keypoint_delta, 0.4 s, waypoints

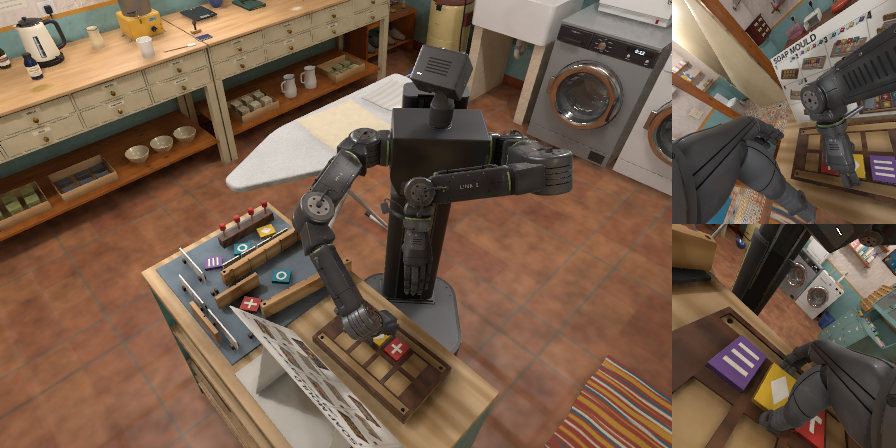R 96 1070 675, -2 100 0, 72 1 69, 56, tips 12 4 105, 20 74 105, 5 71 105, -9 36 47, -18 35 42. L 156 843 695, 0 100 0, 8 0 100, 81, tips 13 10 103, 18 -89 104, 3 -90 105, -11 -90 102, -24 -88 86. Base. Camera 1936, -1 70 72, 100 2 0

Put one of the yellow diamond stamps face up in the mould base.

R497483503494500499503501503t500499500i500500500m500504500r500499504l501498503 L500500500 B500500500
